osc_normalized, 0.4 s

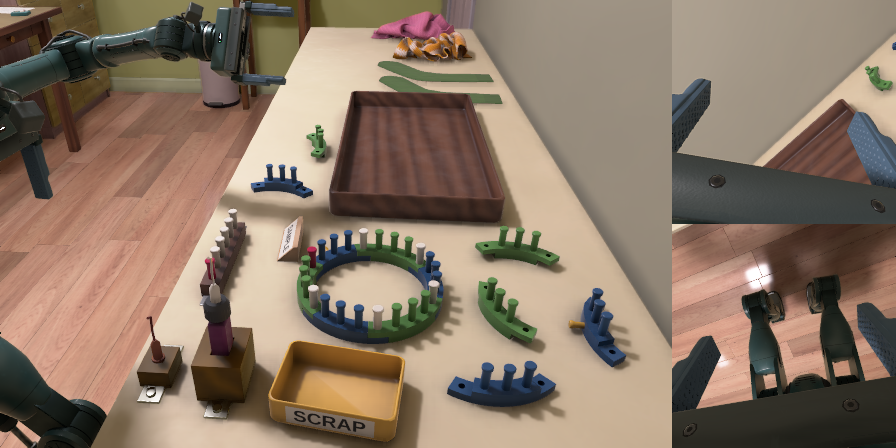R 352 -18 223, 0 0 -100, 0 -100 0, 110. L 561 451 317, 100 -2 -1, -2 -53 -85, 110. Base. Camera 852 -508 554, -17 84 -52, 98 20 0

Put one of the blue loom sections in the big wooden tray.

[0.000, 0.000, 0.000, 0.000, 0.000, 0.000, -1.00, -0.114, 0.151, -0.511, -0.802, 0.557, 0.498, -1.00, 0.000, 0.000, 0.000]
